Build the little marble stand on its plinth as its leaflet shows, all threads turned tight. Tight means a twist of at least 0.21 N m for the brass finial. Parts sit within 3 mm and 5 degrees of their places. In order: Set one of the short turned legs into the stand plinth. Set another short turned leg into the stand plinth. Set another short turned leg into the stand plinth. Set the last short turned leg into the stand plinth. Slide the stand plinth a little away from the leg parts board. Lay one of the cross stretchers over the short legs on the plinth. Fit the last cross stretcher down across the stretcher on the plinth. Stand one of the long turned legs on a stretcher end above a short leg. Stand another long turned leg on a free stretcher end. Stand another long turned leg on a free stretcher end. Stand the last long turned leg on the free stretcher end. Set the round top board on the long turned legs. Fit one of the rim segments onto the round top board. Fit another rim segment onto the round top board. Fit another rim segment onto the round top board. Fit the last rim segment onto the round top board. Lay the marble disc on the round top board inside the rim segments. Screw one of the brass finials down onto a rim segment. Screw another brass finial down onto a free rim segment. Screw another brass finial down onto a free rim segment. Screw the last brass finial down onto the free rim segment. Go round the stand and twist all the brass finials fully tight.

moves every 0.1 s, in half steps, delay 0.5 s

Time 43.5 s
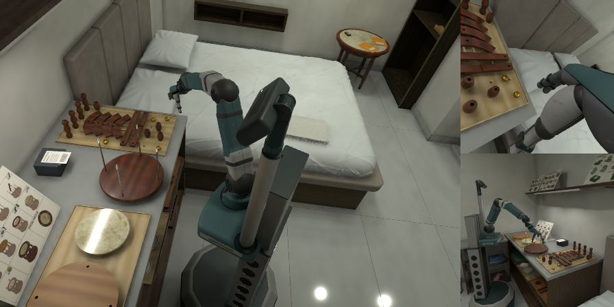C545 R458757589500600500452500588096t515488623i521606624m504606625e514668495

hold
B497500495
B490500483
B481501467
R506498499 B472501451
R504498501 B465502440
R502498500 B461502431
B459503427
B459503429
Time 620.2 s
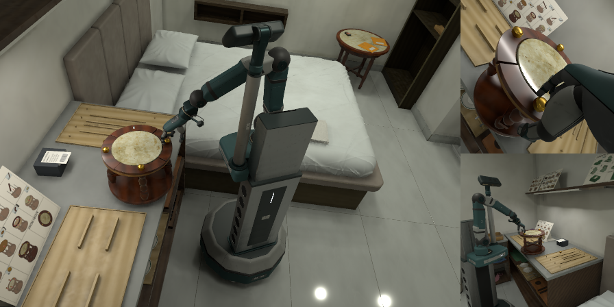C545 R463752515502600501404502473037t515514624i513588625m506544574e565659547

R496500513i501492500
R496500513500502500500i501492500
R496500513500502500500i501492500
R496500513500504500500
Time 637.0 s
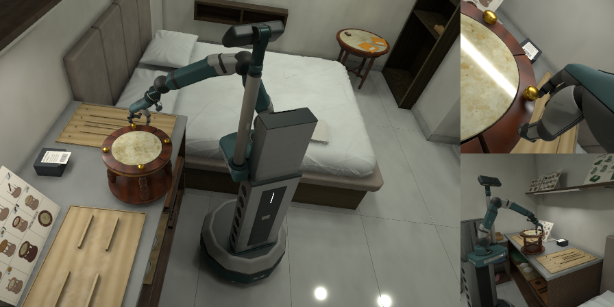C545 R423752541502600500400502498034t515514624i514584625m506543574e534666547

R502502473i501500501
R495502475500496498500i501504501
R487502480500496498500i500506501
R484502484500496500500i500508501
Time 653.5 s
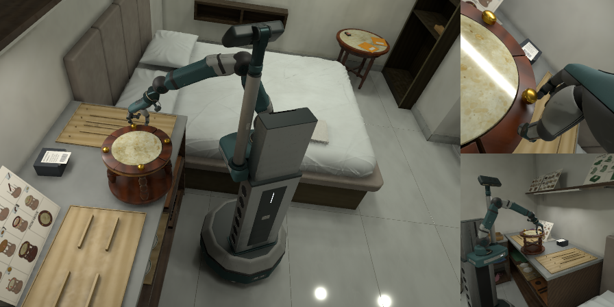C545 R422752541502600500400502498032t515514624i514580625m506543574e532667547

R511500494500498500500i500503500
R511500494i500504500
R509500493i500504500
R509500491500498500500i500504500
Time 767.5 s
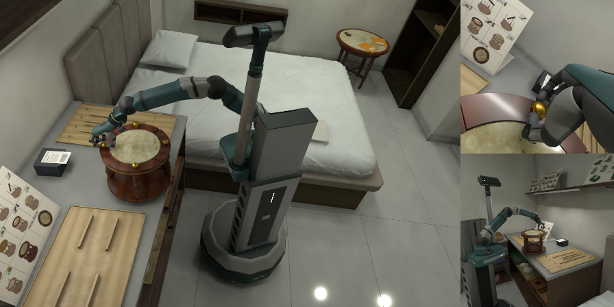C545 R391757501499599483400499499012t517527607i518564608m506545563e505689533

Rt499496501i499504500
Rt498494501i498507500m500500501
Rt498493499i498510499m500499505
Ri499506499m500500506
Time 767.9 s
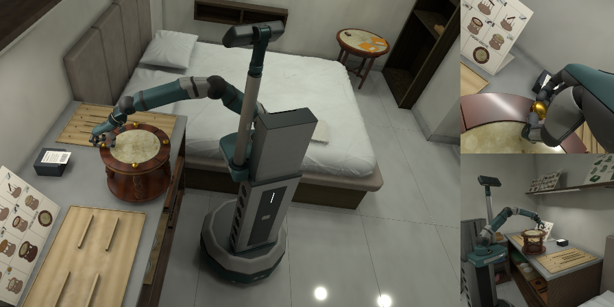C545 R391757501499599483400499500012t517527607i518564608m506545563e505689533

Rt501499498m500500506
R500498500t501500499i500501499m500500506
R500490500i500501500m500499505
R502478500500500500500
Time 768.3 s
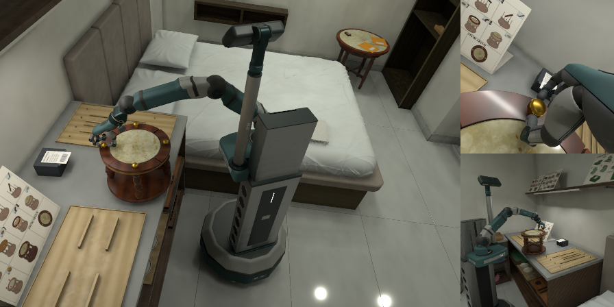C545 R391757502500598483400500501021t516521608i517571609m506544564e505689534

R506456497502496502500
R515440490506490503500i500499500m500500501
R533438475515476506500
R549450463521462509500
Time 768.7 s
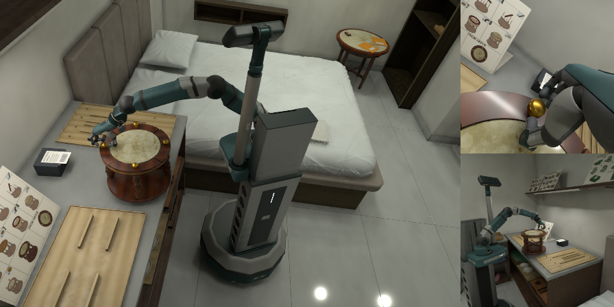C545 R391756502500598483400500501024t517520606i516574607m506544572e505689534

R559470458526456513500
R561488455528454512500
R561500455528454512500
R561506455528454514500
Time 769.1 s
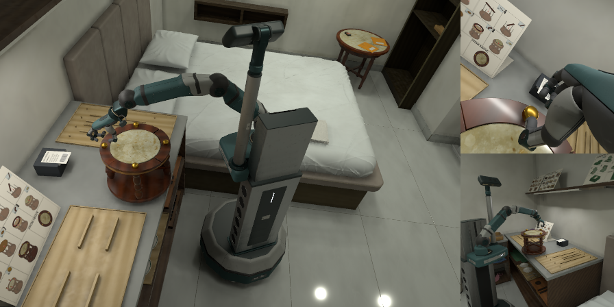C545 R395746500499599487400498492024t517520606i516574608m506543574e509685533

R563510455526454515500
R563512455526454515500
R561514455526454515500
R559514458526456515500
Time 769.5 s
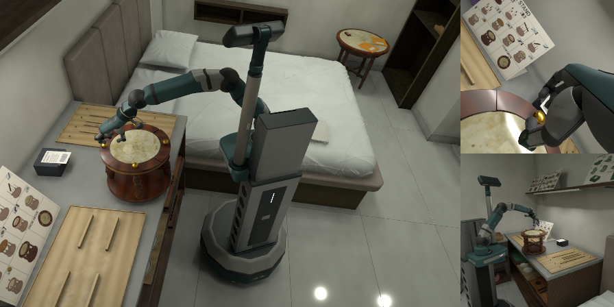C545 R406742492490599505409493459024t517520606i516574608m506543574e519677532

R554514464522462515500
R545512472518468512500
R531508478513478508500
R520506485507486505500
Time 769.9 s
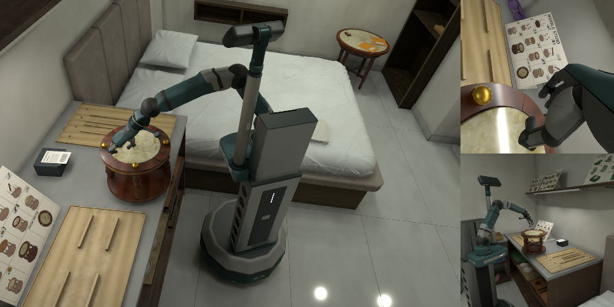C545 R418745484475595519428494430024t517520606i516574608m506543574e528671530

R509502493502494502500
R504500497
hold
hold
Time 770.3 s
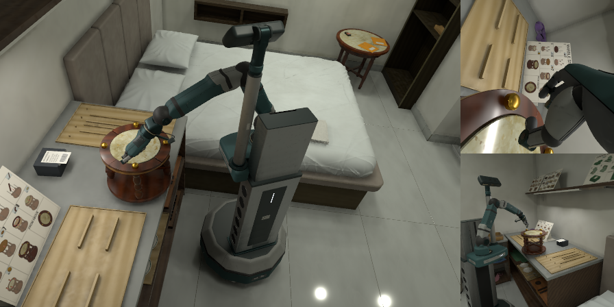C545 R427747478461589524447499415024t517520606i516574608m506543574e534668530

R502504500500498502500
R502508500503494506500t500501500
R502514498505490509500
R500520498508488513500
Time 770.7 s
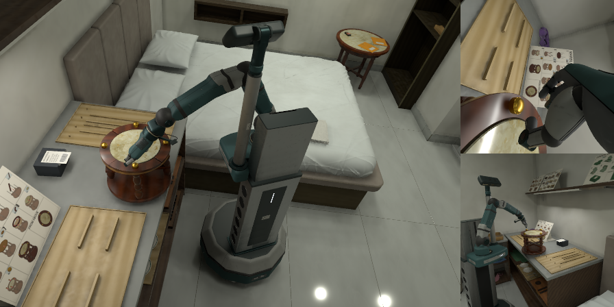C545 R428747477460588524449500414024t517520606i516574608m506543574e534668530

R500528498508486515500
R502530498508486517500
R502528500
R502524500
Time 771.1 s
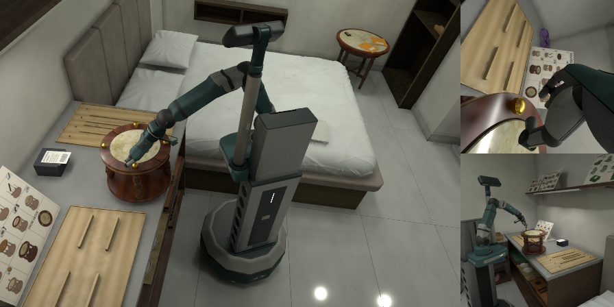C545 R428749477455586524453500412023t517520606i516574608m506543574e535668530

R500514500
R500506500500500500500
hold
Rt501505500i501495500
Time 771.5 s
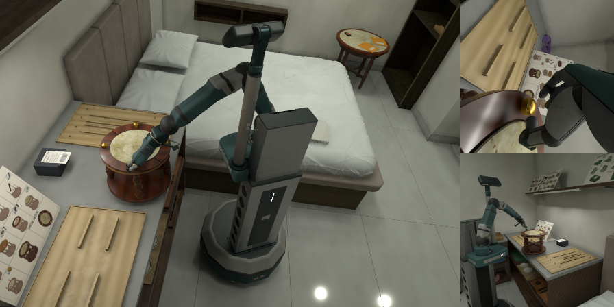C545 R428754477445580524460500408023t517520606i516574608m506543574e534669529

hold
Ri500495500
Rt500501500i501495500
Rt499497500i500495500
Ri500495500
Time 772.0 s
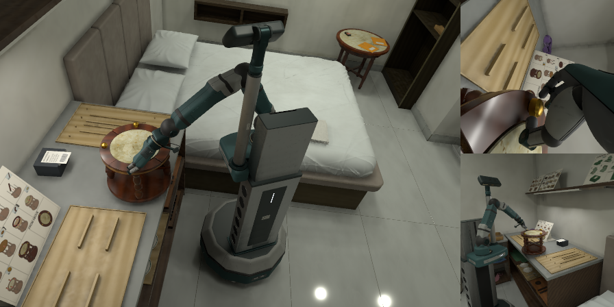C545 R428756477445580524460500408023t517520606i516574608m506543574e533669529

Ri500495500
Ri500497500
Rt501505499i501496498m500500499
Rt501510498i502492496m500500497
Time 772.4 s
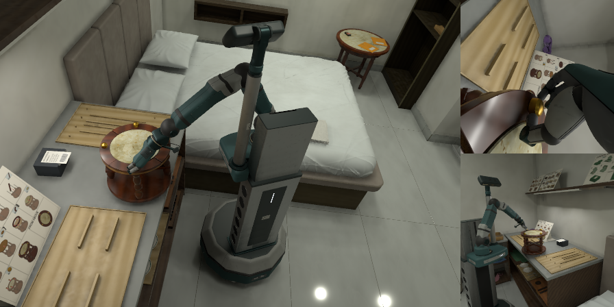C545 R428756477445580524460500408016t517524606i518566608m506543574e533669529

Rt501513496i502489493
Ri502489494m500500497
Rt501510497i502488495m500500497
Rt501506498i502491497m500500497
Rt500504498i501492497m500500497
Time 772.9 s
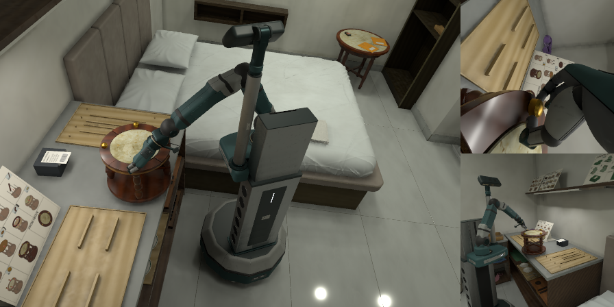C545 R428756477445580524460500408015t517523606i518563608m506543574e533669529

Rt500505497i501491496m500500497
Rt500506497i501490495m500500497
R498500500497504496500t500508496i502488494m500500497
R498500500494510489500t501510495i503487493m500500497
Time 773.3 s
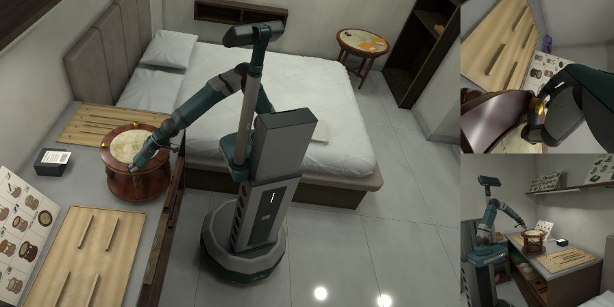C545 R428756477445580524460500408012t517526607i518564608m506543570e533669529

R498500500492516483500t501511495i503486493m500501498
R498500500489518479500m500501498
R498500500489520479500m500501499
R498500500489522479500
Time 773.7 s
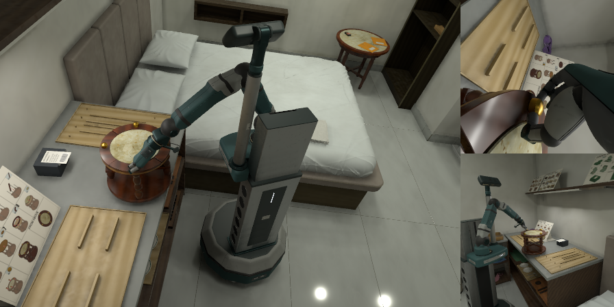C545 R428756477445580524460500408012t517527607i518564608m506544566e533669529

R498500500487522482500
R498502500487524482500
R498502500485526482500
R498502502485528482500
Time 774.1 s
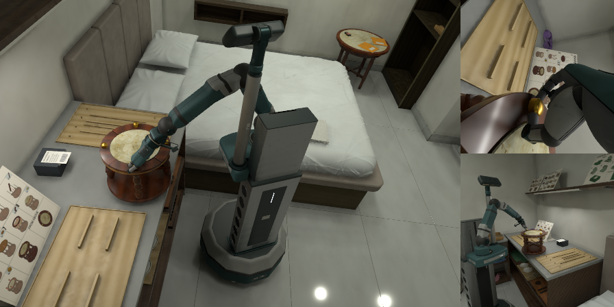C545 R428756477458588524450500413012t517527607i519564608m506544563e531670528

R498502502484528484500
R498502502484530484500
R498502502482530484500
R499502504482532486500t504512493
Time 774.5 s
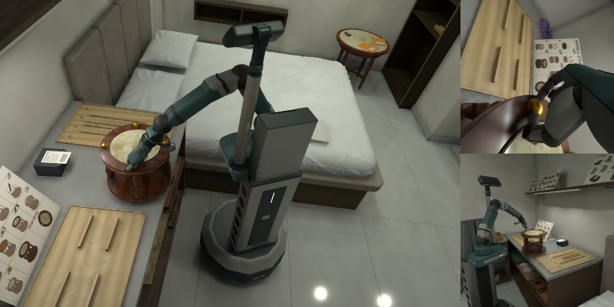C545 R429757477476595520435500424012t515527608i519563608m506545563e529671528

R499502504482532486500
R499502504480532489500
R499502504480532489500
R499502504478534489500t507512493
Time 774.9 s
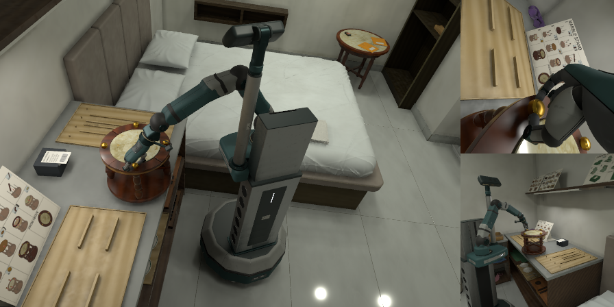C545 R429757477489599513423500437012t514527608i519564608m506545563e528672528

R499504504479534491500
R499504506479532493500
R497504506483524494500
R499502506491514495500
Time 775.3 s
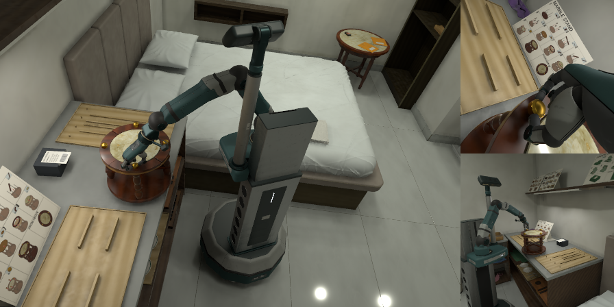C545 R429757476499600501411499455013t513527608i519564608m506545563e528672528

hold
hold
R500500500500500500500
hold
